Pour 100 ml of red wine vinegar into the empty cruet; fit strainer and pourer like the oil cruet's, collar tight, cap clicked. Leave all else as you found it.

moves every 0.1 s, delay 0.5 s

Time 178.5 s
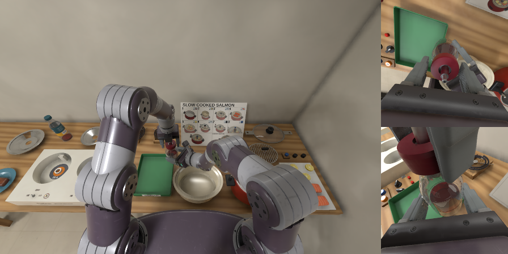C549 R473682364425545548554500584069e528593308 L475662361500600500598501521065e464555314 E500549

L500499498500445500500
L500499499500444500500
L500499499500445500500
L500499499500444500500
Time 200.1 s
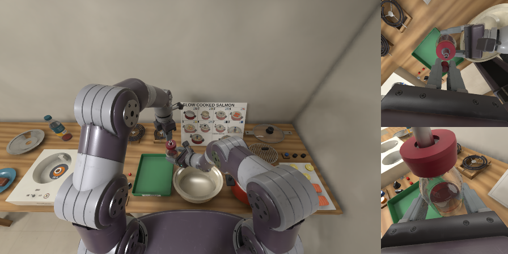C549 R473682364426545550556500583069e527593308 L473644361499600500557501418016e462549304 E500549

L503504500
L503504500
L502504500
L501505500
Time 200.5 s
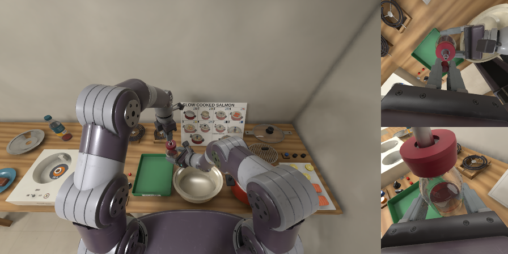C549 R473682364426545550556500583069e527593308 L474646361499600500557501418016e462549305 E500549

L501505499
L501505499
L500505498
L500505499
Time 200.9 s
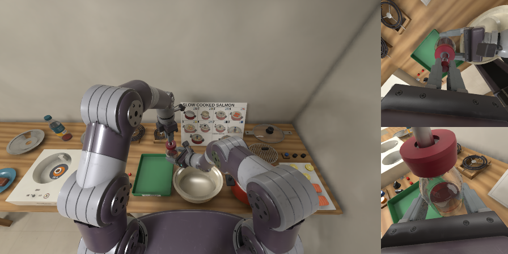C549 R473682364426545550556500583069e527593308 L475648361499600500557501418016e463550306 E500549

L500505499
L500506499
L500507498
R499495500502500501500 L500508498
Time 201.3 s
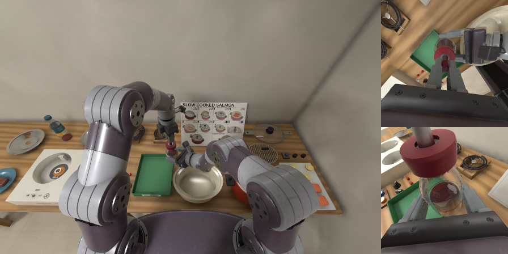C549 R473682364426545550556500583069e527593308 L475650361499600500557501418016e463551307 E500549

L501510498
L501511498
L501512498500500499500
L501512499
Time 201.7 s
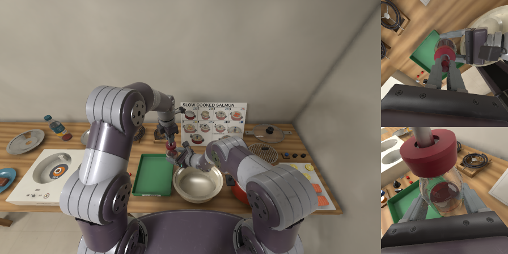C549 R473683364426546549556501583069e527594308 L475651362499600500557501418016e463552307 E500549

L500509499
L500510499
L501511498
R499490500 L501513498
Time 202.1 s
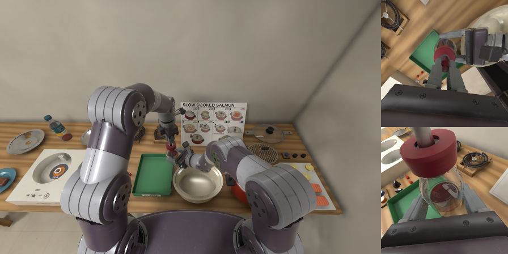C549 R473683364426546550557501582069e527594308 L475654361499600500557501418016e463553309 E500549

L501514498
L500515498
R500498499501500500500 L500498498
hold
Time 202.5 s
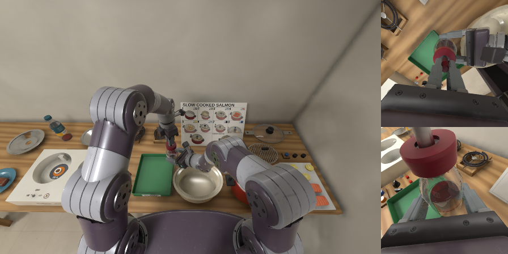C549 R473684364427547549557502582069e527594308 L475655362499600500557500418016e463554309 E500549

R502499497
hold
hold
hold
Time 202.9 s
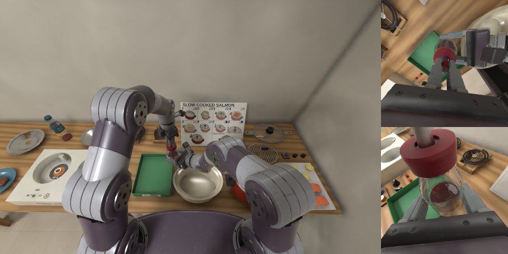C549 R473684364426546549557502582069e527595308 L475656362499600500557500418016e463554309 E500549

L500498499
L500497499500500501500
R501499498499500500500 L500497499501500502500
L500497499
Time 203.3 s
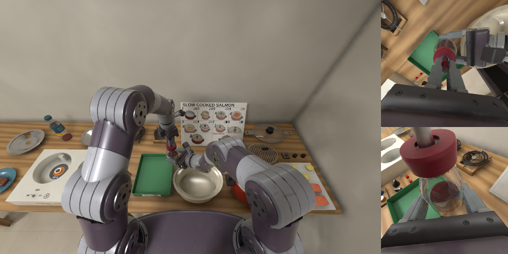C549 R473684364427547549557502582069e527595308 L475656361500600500557500418016e463554309 E500549

L500497499
hold
L500497499
hold
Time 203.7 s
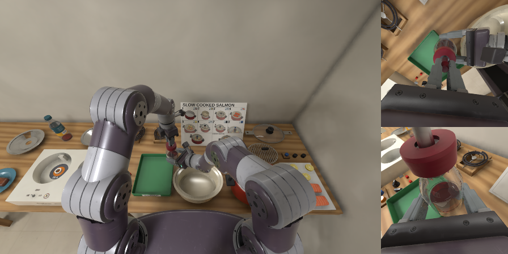C549 R473684364427547549557502582069e527594308 L475655361499600500557501418016e464554309 E500549

L500499499500500500500
hold
hold
R500499499
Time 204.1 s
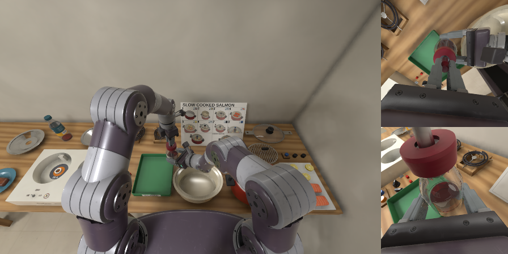C549 R473684364427547549557502582069e527594308 L475655361499600500557501418016e464554309 E500549

L500499499
L500499499500500500500
hold
hold
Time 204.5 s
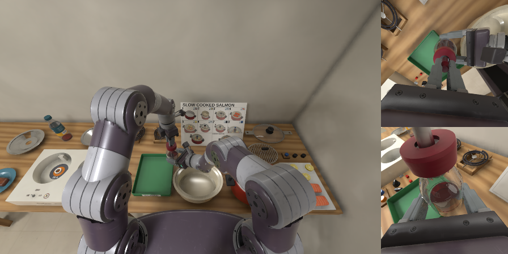C549 R473684364427547549557502582069e527594308 L475656361499600500557500418016e463554309 E500549

hold
L501499498501500500515
hold
L500499498
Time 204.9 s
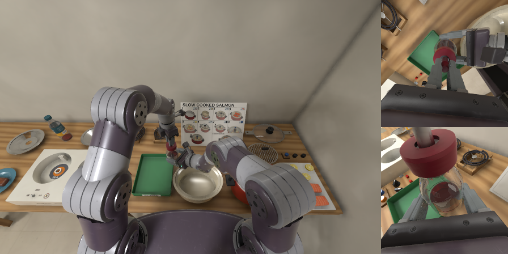C549 R473685364427547549557503582069e527594308 L475656362500600499557500418016e463554310 E500549

hold
L500499499
hold
L500498499
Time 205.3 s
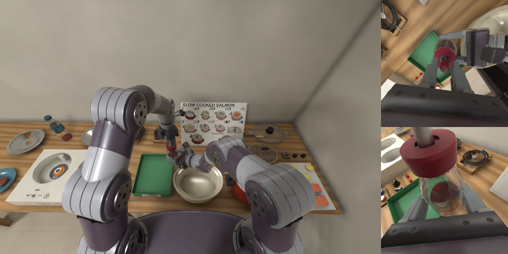C549 R473685364427548549557503582069e527594308 L475656361500600500557500418031e463554309 E500549

L500491499500500501500
L499484498501499501500
L495479499503497498500
L488479499505494492500
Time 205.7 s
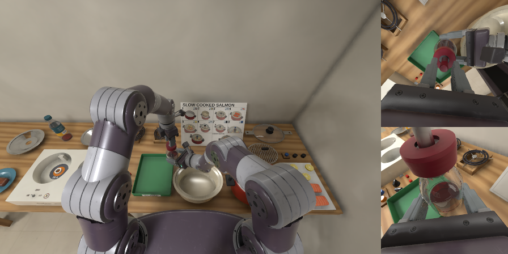C549 R473685364427548549557503582069e527594308 L475656361500600500557500418031e463554309 E500549

L475487500510488485500
L464496502515483479500
L454501504518479478500
L449503505521477480500
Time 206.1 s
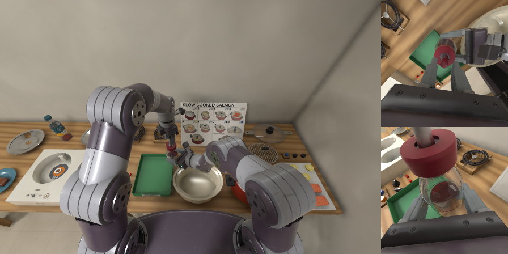C549 R473685364427548549557503582069e527594308 L474650361500600502559502419031e462551306 E500549

L446504505522475484500
L445505505523475488500
L447504504522476493500
L449503503520477497500e488520485
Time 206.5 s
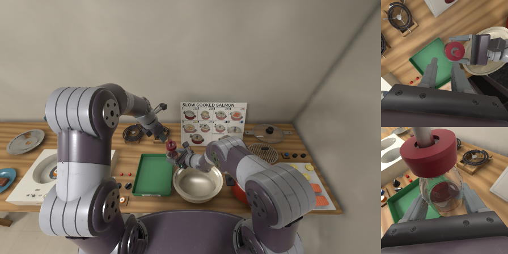C549 R473685364427548549557503582069e527594308 L461648363524594524576497435031e450546298 E500549

L461502502515482499500
L474501502510488500500e494509498
L488499502506494501500
hold
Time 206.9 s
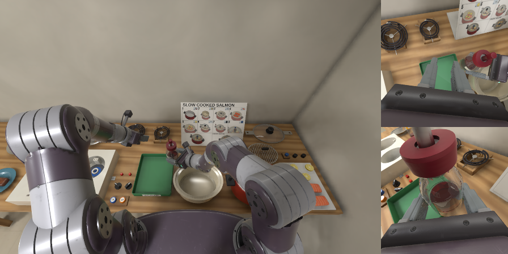C549 R473685364427548549557503582069e527594308 L438650365525576560593497464031e440553289 E500549

hold
L502498499
hold
hold
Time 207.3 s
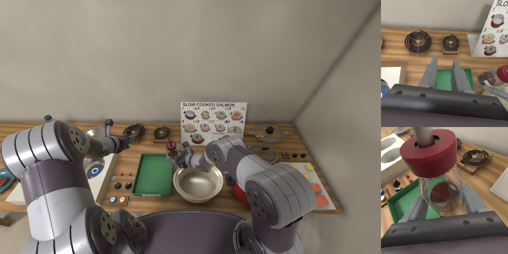C549 R473685364427548549557503582069e527594309 L425651366513565575598500483031e437558287 E500549

hold
L502499500
hold
hold
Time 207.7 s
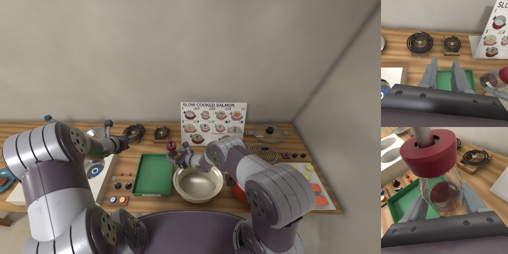C549 R473685364427548549557503582069e527594309 L425651366513565575599501483031e437558287 E500549

hold
R501495499
R501491499
R501485499
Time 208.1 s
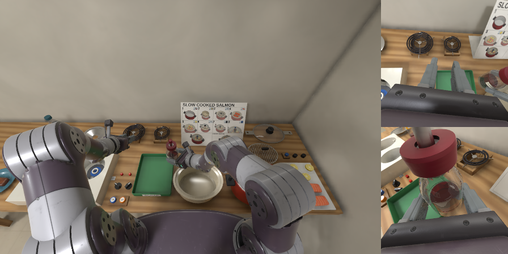C549 R473685364427548549557503582069e527594308 L425651366513565575598501483031e437558287 E500549

R501480499
R501478499
R501478499
R501482499
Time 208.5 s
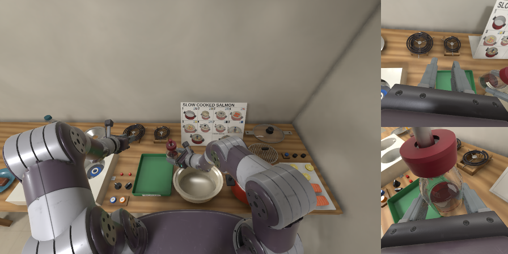C549 R474683364427548549557503582069e527593308 L425651366513564575598501483031e437558287 E500549

R501488499
R501494499
hold
hold
